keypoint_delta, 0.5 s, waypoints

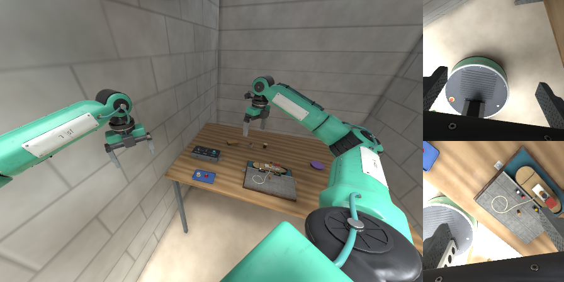R 209 344 599, -1 100 -1, 83 1 56, 110. L -282 348 400, 0 100 0, 83 0 56, 110. Camera 656, 0 56 83, 100 0 0

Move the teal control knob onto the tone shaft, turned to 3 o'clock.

R363584609500500501500499501 L500499499501500500501500500
